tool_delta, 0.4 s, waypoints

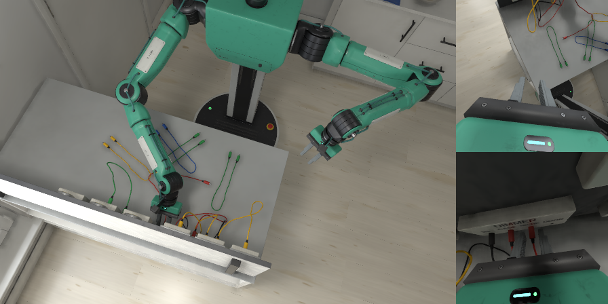R -179 1399 268, -18 77 -61, -96 0 29, 27. L 352 1145 472, -35 92 -17, -61 -9 79, 31. Base. Camera 1468, 5 92 39, 100 -6 0

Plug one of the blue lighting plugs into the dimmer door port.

R466500465 L500500500 B500500500
